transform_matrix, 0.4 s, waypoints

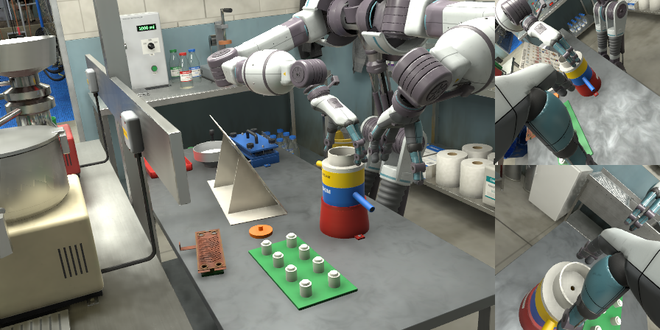R 359 361 238, 0 1 -100, -13 99 1, 119, tips 21 -11 153, 34 129 154, 9 129 155. L 425 682 304, 0 0 -100, 17 99 0, 119, tips 21 22 147, 30 -137 149, 5 -138 150. Base. Camera 1121 1533 716, -35 -88 -34, -91 40 -9
right matrix: -0.991 -0.132 -0.005 0.359 -0.132 0.991 0.011 0.361 0.003 0.012 -1.000 0.238; gripper: 0.119; thumb: 0.021 -0.011 0.153; index: 0.034 0.129 0.154; middle: 0.009 0.129 0.155
left matrix: -0.986 0.167 0.005 0.425 0.167 0.986 -0.002 0.682 -0.005 -0.001 -1.000 0.304; gripper: 0.119; thumb: 0.021 0.022 0.147; index: 0.030 -0.137 0.149; middle: 0.005 -0.138 0.150
base: 0.000 0.000 0.000

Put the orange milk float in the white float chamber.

right matrix: -0.998 -0.063 -0.002 0.374 -0.063 0.998 0.013 0.356 0.002 0.013 -1.000 0.281; gripper: 0.086; thumb: 0.022 0.008 0.154; index: 0.034 0.112 0.155; middle: 0.009 0.112 0.155
left matrix: -0.986 0.167 0.005 0.425 0.167 0.986 -0.002 0.682 -0.005 -0.001 -1.000 0.305; thumb: 0.021 0.022 0.148; middle: 0.006 -0.138 0.150
